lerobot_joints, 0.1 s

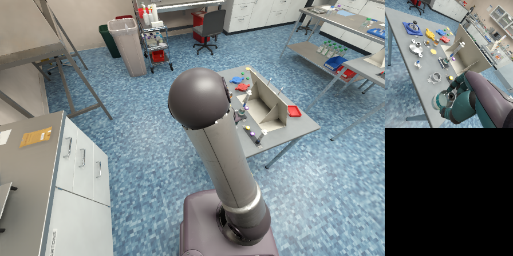R joints -44 33 -50 123 -2 6 45, 493 -47 1111, 0 -1 -100, 79 -61 0, 22, tips 15 21 124, 15 72 125, 6 45 62, -10 43 56, -22 42 51. Torso joints 871. Base. Camera 15 152 1748, 59 -2 -80, -4 -100 0
{"j1.pos": -44.3, "j2.pos": 32.8, "j3.pos": -50.0, "j4.pos": 122.9, "j5.pos": -1.6, "j6.pos": 5.9, "j7.pos": 45.0, "grip.pos": 23, "thumb_x.pos": 14.9, "thumb_y.pos": 21.3, "thumb_z.pos": 124.3, "index_x.pos": 15.0, "index_y.pos": 72.0, "index_z.pos": 125.1, "middle_x.pos": 6.1, "middle_y.pos": 45.3, "middle_z.pos": 62.4, "ring_x.pos": -10.0, "ring_y.pos": 43.1, "ring_z.pos": 55.9, "little_x.pos": -21.9, "little_y.pos": 41.7, "little_z.pos": 50.6, "t1.pos": 870.9, "forward.pos": 0.0, "left.pos": 0.0, "turn_left.pos": 0.0}

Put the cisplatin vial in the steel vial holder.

{"j1.pos": -29.2, "j2.pos": 37.1, "j3.pos": -38.5, "j4.pos": 117.2, "j5.pos": -2.4, "j6.pos": 1.5, "j7.pos": 41.4, "grip.pos": 7, "thumb_x.pos": 16.6, "thumb_y.pos": 36.7, "thumb_z.pos": 120.4, "index_x.pos": 17.1, "index_y.pos": 56.9, "index_z.pos": 121.8, "middle_x.pos": 6.1, "middle_y.pos": 45.0, "middle_z.pos": 62.8, "ring_x.pos": -10.3, "ring_y.pos": 42.5, "ring_z.pos": 56.2, "little_x.pos": -21.4, "little_y.pos": 41.2, "little_z.pos": 50.9, "t1.pos": 870.9, "forward.pos": 0.0, "left.pos": 0.0, "turn_left.pos": 0.0}
